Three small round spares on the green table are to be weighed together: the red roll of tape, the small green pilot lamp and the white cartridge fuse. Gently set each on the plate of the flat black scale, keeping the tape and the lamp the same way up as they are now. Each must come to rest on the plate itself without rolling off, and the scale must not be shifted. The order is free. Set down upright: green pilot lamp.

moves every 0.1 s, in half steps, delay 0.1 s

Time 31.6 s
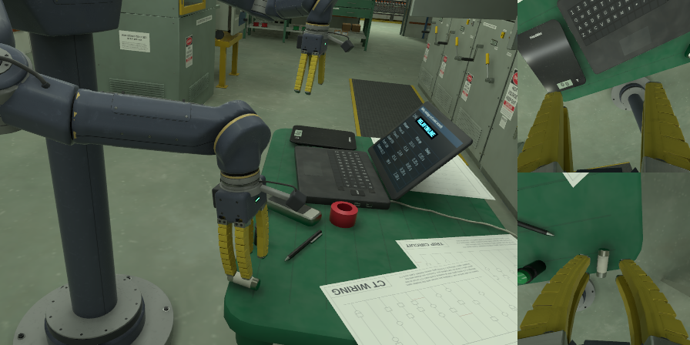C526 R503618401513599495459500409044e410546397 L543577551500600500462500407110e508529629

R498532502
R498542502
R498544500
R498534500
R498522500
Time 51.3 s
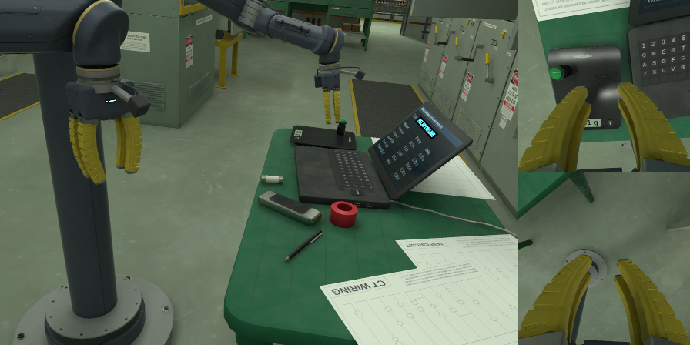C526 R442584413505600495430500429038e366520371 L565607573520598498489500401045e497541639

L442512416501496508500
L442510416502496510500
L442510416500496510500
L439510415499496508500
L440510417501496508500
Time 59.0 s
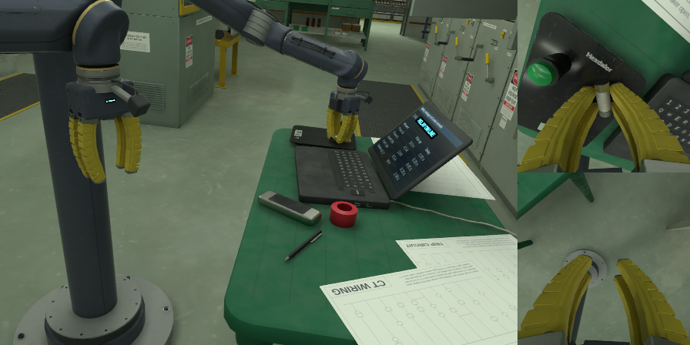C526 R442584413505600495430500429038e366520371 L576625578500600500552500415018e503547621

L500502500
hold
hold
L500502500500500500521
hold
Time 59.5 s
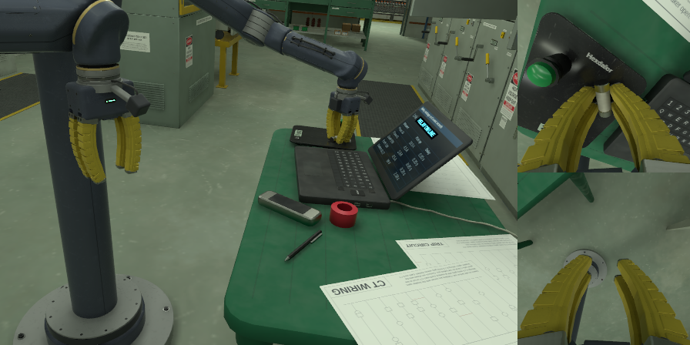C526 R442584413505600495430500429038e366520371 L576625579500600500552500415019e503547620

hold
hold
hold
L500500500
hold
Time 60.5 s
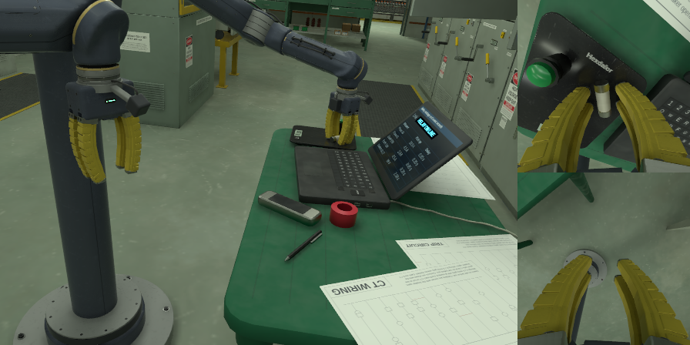C526 R442584413505600495430500429038e366520371 L576624578500600500552500415038e503547621

L497456482502508498500
L493454459503514495535
L491460431505520493500
L487474409505526491500
L483488399504528489500
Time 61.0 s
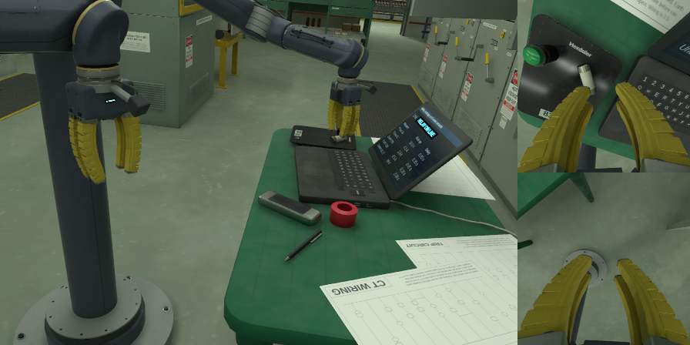C526 R442584413505600495430500429038e366520371 L574614564506600503539500408040e506544618

L483494399504530489500
L485496397502532488500
L485498397502532488500
L483498399502532488500
L486496401500532486500
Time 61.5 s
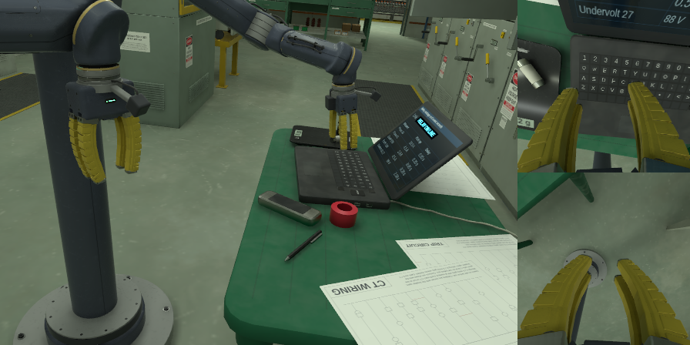C526 R442584413505600495430500429038e366520371 L570612536518598502510500401073e508548604

L486498403500532486500
L484498403500534486500
L484498403498534486500
L484498403496532487500
L486496401496532487500
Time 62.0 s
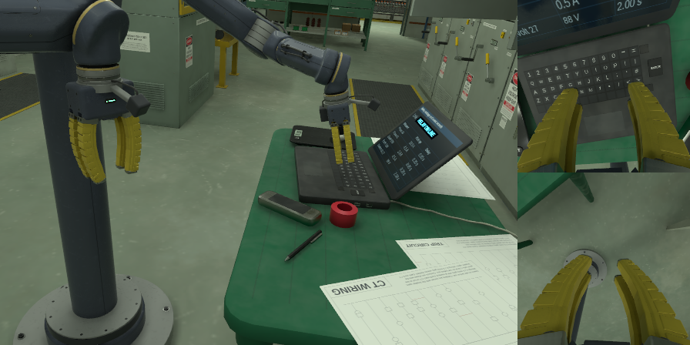C526 R442584413505600495430500429038e366520371 L567612510530595494479500402073e507552589

L485496399496532487500
L483496399494532487500
L483498397494532487500
L483498397494530487500
L483498399492528489500
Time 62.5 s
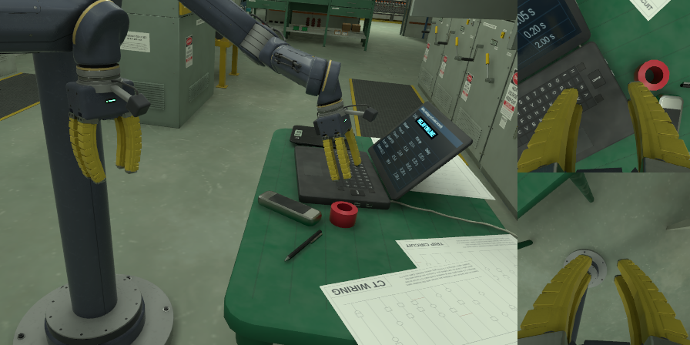C526 R442584413505600495430500429038e366520371 L563611481537590479451501413073e506554573

L485498411492524491500
L488500425495520493500
L490504441495516495500
L493510457495510497500
L496514474498506498500
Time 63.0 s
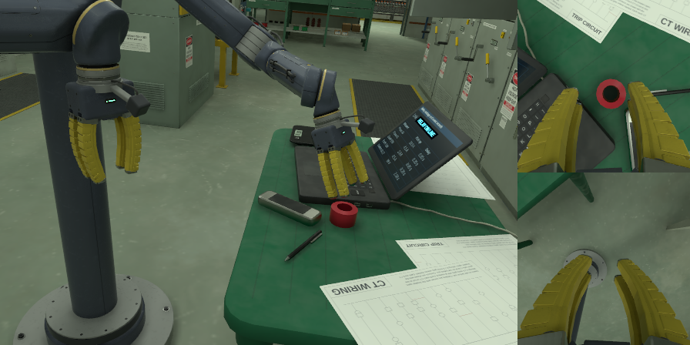C526 R442584413505600495430500429038e366520371 L560612462538587469436500423073e503554560

L498514488
L499508496
hold
L500500500498500498500
hold
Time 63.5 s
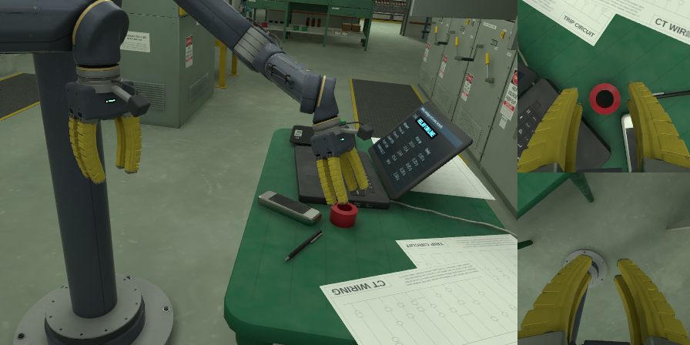C526 R442584413505600495430500429038e366520371 L559614461538587468435500424073e502554558

L500500500500500500500
L500504500
L500518500
L500534502
L500546500
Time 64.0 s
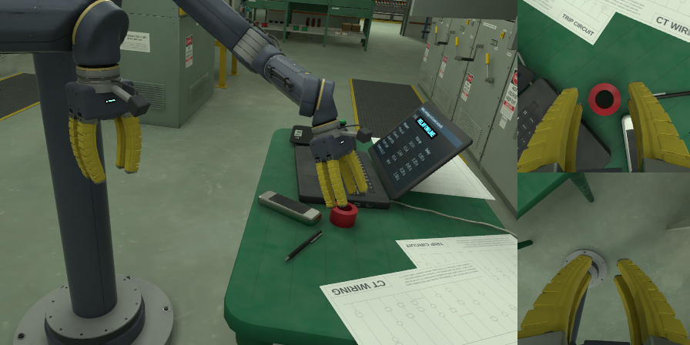C526 R442584413505600495430500429038e366520371 L559618461538587468435500424073e501556558

L500550500
L498542500
L500526502
L500512500
hold
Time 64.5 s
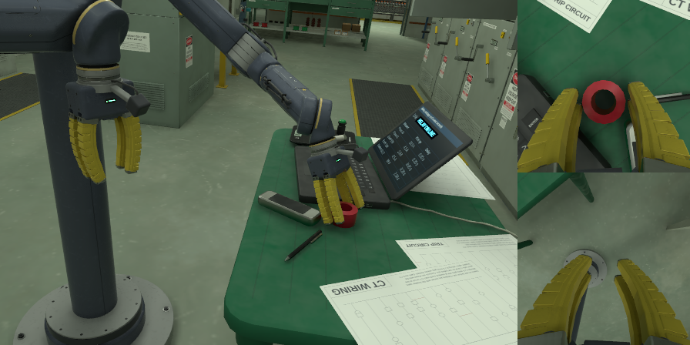C526 R442584413505600495430500429038e366520371 L559627461538587468435500424073e499559555

L500500500
hold
L500500500500500500460
L500500500500500500460
L500500500500500500460
hold
L500500500500500500460
L500500500500500500460
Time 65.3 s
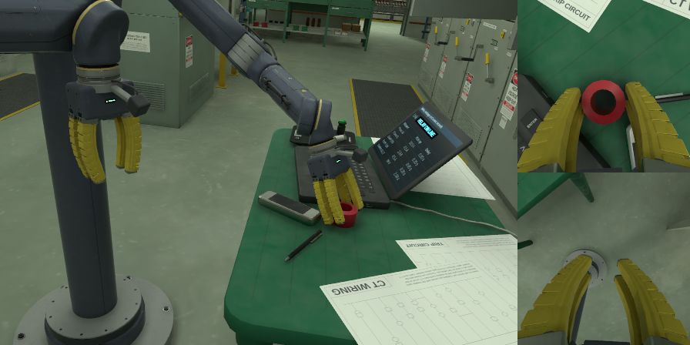C526 R442584413505600495430500429038e366520371 L559627461538587468435500424057e498559555

L500500500500500500490
L500502500500500500490
L500502500500500500490
hold
hold
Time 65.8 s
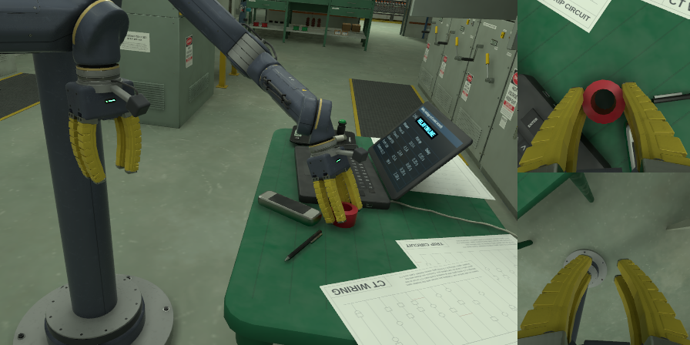C526 R442584413505600495430500429038e366520371 L559627461538587468435500424055e499558555

hold
hold
L500488500
L501472504e512488514
L503454516500498500500
L504446534500496500500
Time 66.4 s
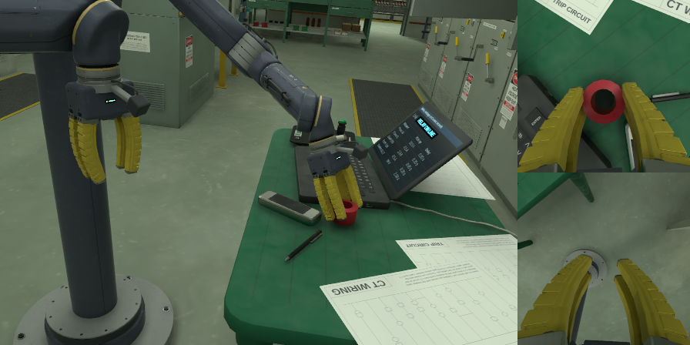C526 R442584413505600495430500429038e366520371 L559622462539587468436500423055e501557559

L504452560500494500500
L504460585500494502500
L506474600500494502500
L508482608500492502500
L506490612500492500500e505494607
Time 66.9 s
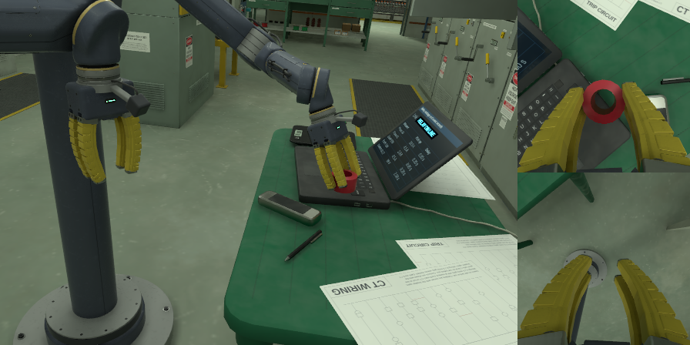C526 R442584413505600495430500429038e365520371 L560611482540587470440500420055e505557583

L506494612500492500500e503490605
L507498614500490502500
L506496612500490502500
L506496612500490502500
L506496612500490500500
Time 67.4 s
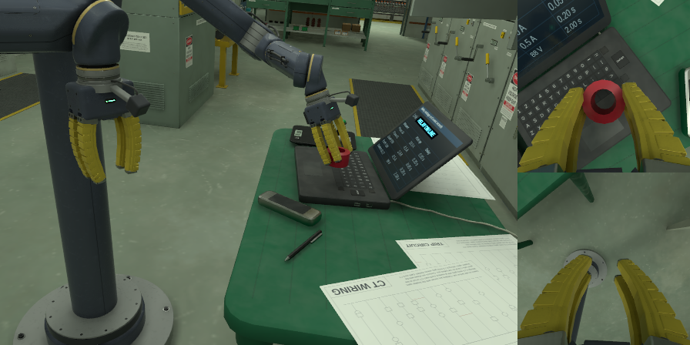C526 R442584413505600495430500429038e365520371 L562609513543586473447500415055e503554610

L506496612500490500500
L506494610500490500500
L506496610500492502500
L506496612500492502500
L508496612502490500500
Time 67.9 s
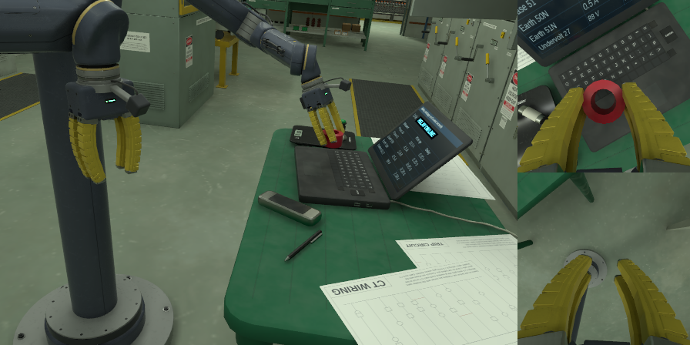C526 R442584413505600495430500429038e365520371 L563608543545587477455500411055e496546635

L506496610502490500500
L506496610500490500500e474450575
L506498610500492500500
L506502610500492500500
L508508608500492502500
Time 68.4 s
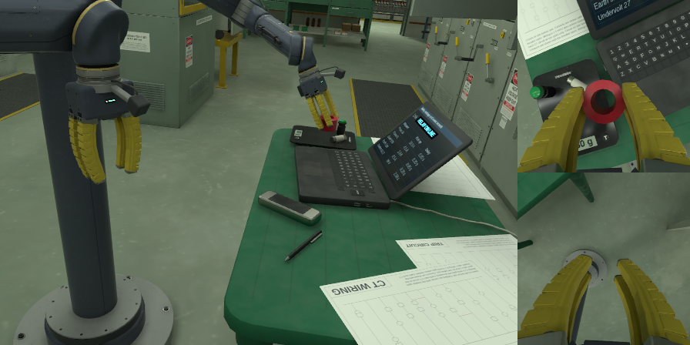C526 R442584413505600495430500429038e365520371 L564608574547586482463500407055e488534655

L505516594500494500500
L505524578500496500500
L503530556500496500500
L502532536500496500500
L501528518
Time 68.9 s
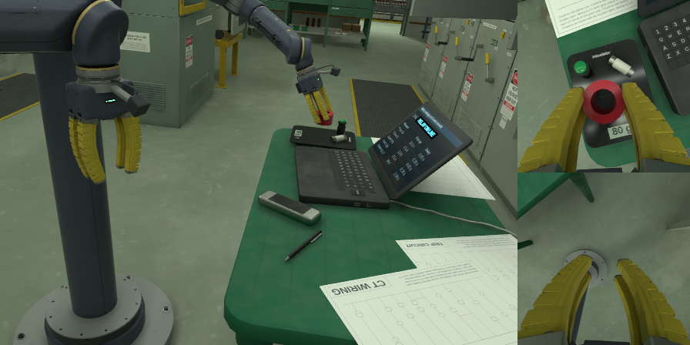C526 R442584413505600495430500429038e366520371 L565614595547587484468500405055e483529663

L499520508
L498512502
hold
hold
hold
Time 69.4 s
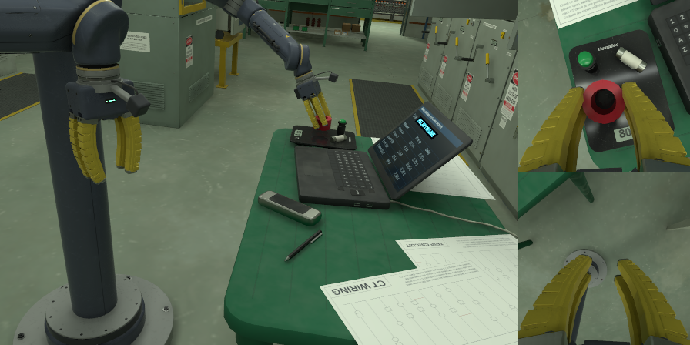C526 R442584413505600495430500429038e366520371 L565617597548587484469500405055e483530662

L500510500
L500520500
L500520500
L500516500
L500510500
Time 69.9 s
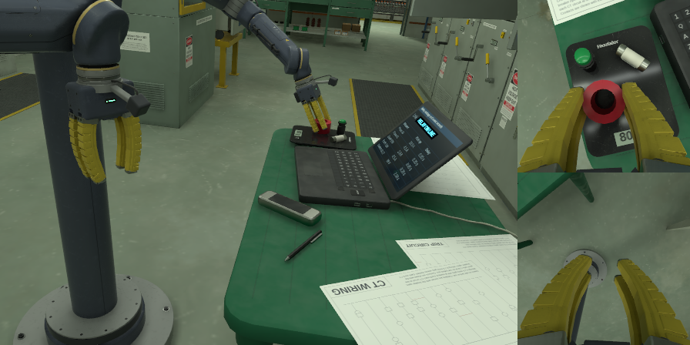C526 R442584413505600495430500429038e366520371 L565621597547587484469500405055e483532661

L500506500
L500504500
L500502500
hold
hold
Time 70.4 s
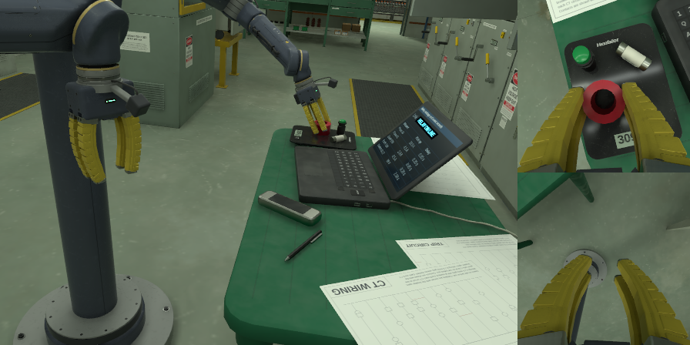C526 R442584413505600495430500429038e366520371 L565622597547587484469500405055e483533661

L500502500500500500521
hold
hold
hold
hold
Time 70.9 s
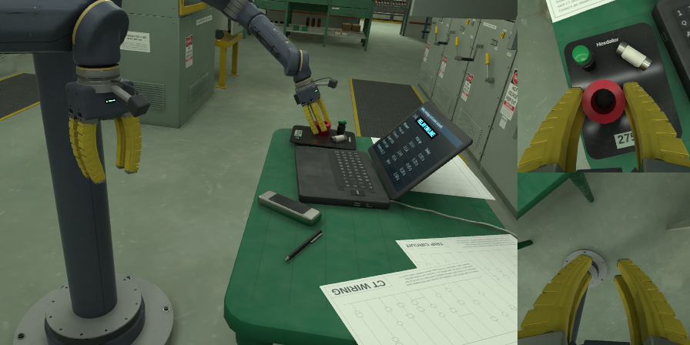C526 R442584413505600495430500429038e366520371 L565622597547587484469500405072e483533661

hold
hold
hold
L500480500
L500460500
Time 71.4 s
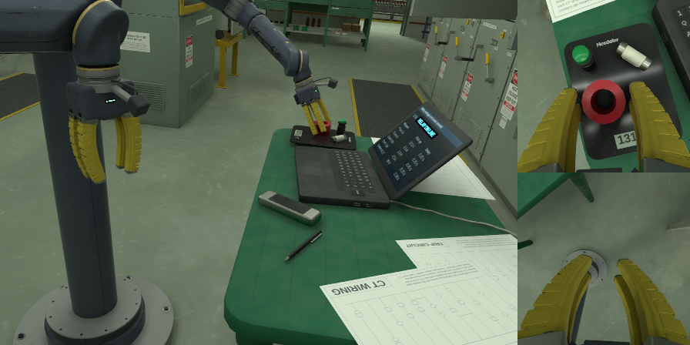C526 R442584413505600495430500429038e366520371 L565621597547587484469500405077e483532661

L498438500
L494426503500500500524
L485416507
L475412508
L469422509
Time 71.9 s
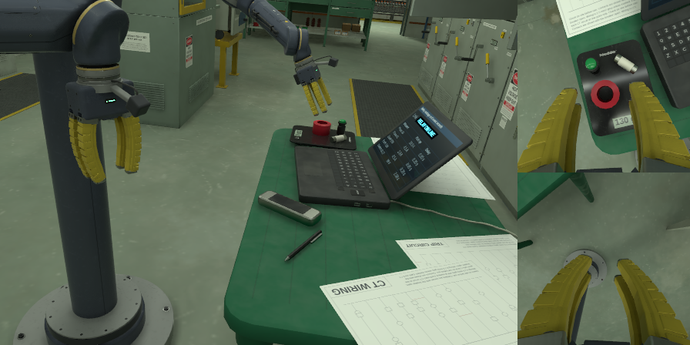C526 R442584413505600495430500429038e366520371 L562600598548586485469500405084e481519668

L467438511
L473456509
L483472507
L492486503
hold
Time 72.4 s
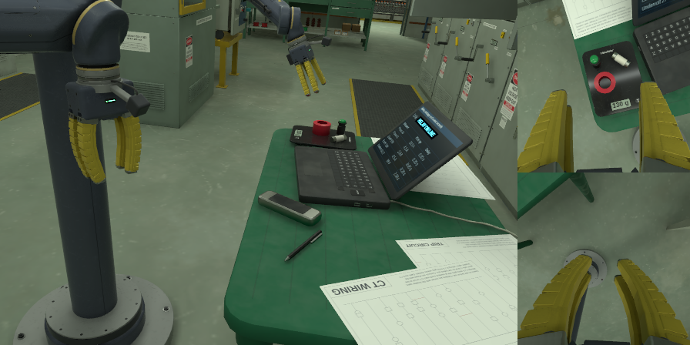C526 R442584413505600495430500429038e366520371 L556589600548587485469500405101e478509673

L500500498
hold
hold
hold
hold
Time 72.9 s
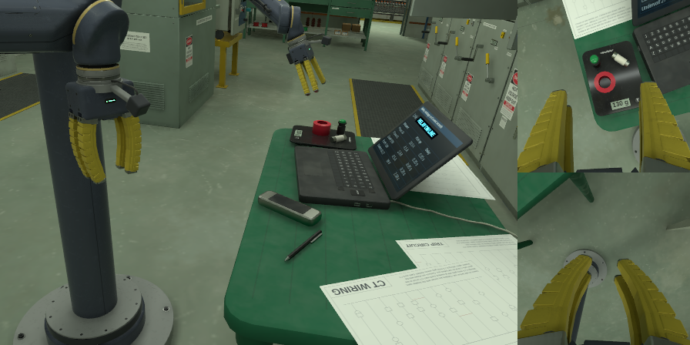C526 R442584413505600495430500429038e366520371 L556589600548587484469500405101e478509673

hold
hold
hold
hold
hold
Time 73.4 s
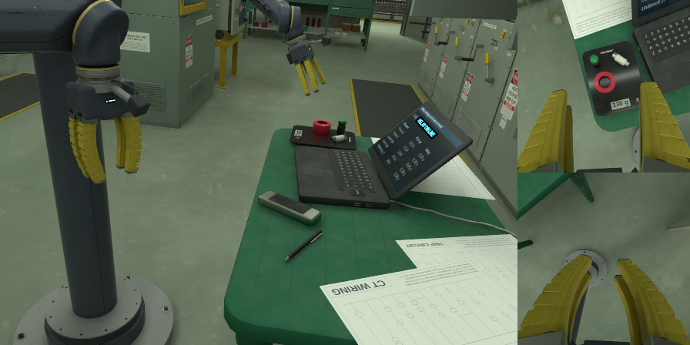C526 R442584413505600495430500429038e366520371 L556589600548587484469500405101e478509673

done
